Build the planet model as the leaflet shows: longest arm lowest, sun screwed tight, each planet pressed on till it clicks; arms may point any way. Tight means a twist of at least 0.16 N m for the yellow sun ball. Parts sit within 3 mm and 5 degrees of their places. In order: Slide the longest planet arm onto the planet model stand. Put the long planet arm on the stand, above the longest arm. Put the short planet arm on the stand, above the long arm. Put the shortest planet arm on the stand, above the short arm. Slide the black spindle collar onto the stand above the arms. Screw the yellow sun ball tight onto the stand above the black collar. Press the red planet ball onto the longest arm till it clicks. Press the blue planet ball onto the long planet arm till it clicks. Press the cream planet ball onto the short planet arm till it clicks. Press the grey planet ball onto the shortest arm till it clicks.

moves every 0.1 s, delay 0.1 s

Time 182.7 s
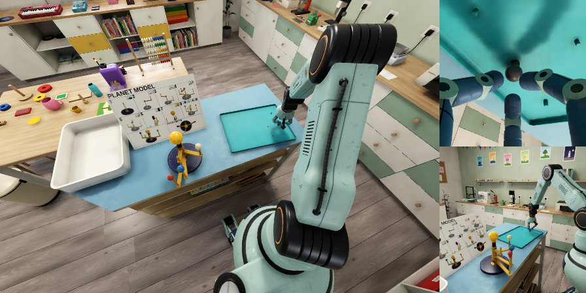C559 R587663394516595528429492570022t500480646i516509645m484509645e560535323

R500508500500500500500
Rt500499500
Ri501500500
hold
Rt500505500i496497500m504498500
Ri496498500
Rt500505500i496498500m504498500
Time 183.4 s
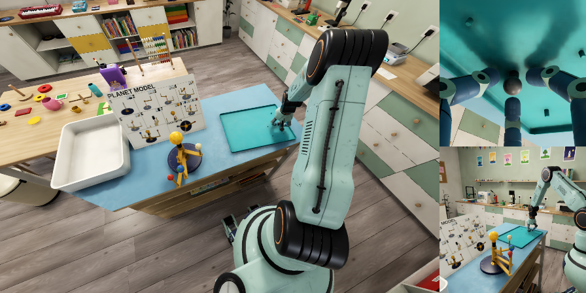C559 R587666394516595527429492570030t500477647i520512646m480511646e560538325

Rt500505500i496498500m504498500
Rt500505500i496498500m504498500
Rt500505500i496497500m504498500
Rt500501500i500499500m504497500
Rt500511494i486492492m513492492
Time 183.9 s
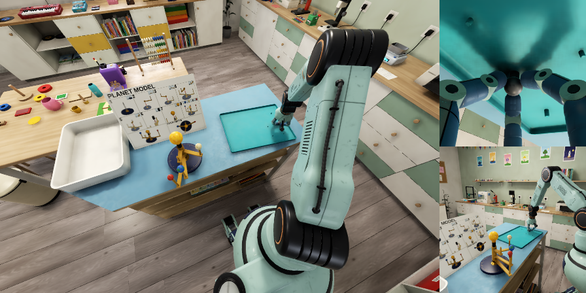C559 R587666394516595527429492570017t500484647i515509647m486508647e561538325

Rt500523486i473484480m526485480
Rt500531479i464479468m534480468
R500499500t500529480i465480469m533481470
R500493500m532481472
R498488499
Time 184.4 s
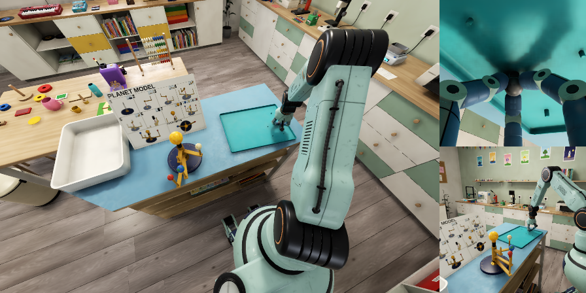C559 R587666394516595527429492570012t500487646i514508646m489507645e560538325

R492486496499499500500t500528481
R484487492499497500500
R474486486499495500500
R467485481499493501500
R461483478499492501500
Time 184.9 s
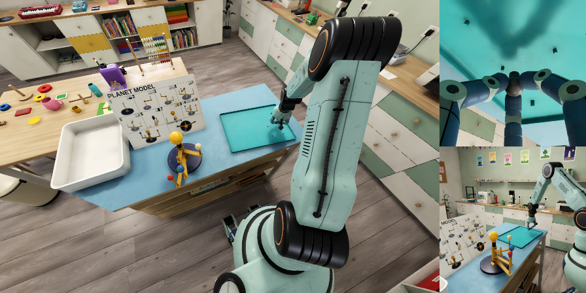C559 R581659390515595527426492567012t500487646i514508646m489507645e556531320

R458482477499492501500
R457482476499491501500
R456482476499491501500
R457482476499491501500
R457482477499491501500
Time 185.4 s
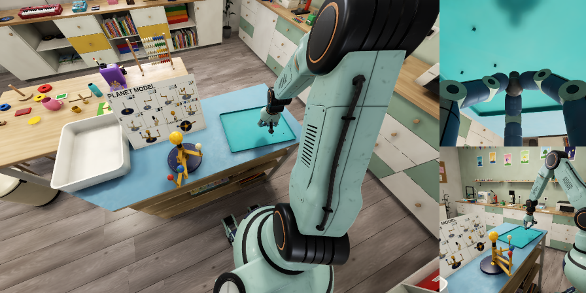C559 R558649377509595528417492555012t500487645i514508646m489507645e546519308

R457482477499491501500
R456482476499491501500
R456482476499491501500
R456482477500492501500
R456482476500492501500
